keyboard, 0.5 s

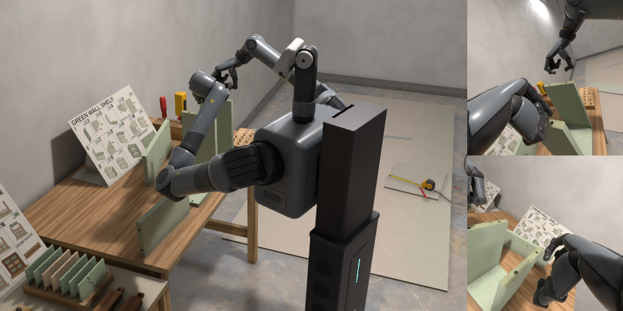R -57 763 1942, -15 97 -17, -98 -13 16, 23, tips 17 16 108, 26 68 109, 6 44 75, -13 40 67. L -102 750 1735, 13 94 32, 28 28 -92, 0, tips 23 -43 81, 23 -47 124, 6 -44 75, -13 -40 67. Base. Camera 1092, -1 48 88, 100 1 0

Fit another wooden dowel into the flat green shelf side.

R> d48 f87 w57 i2 e20 l4 x11 thumb 0 5 -1 index -1 -5 -2 middle 0 0 -1 ring 0 0 -2
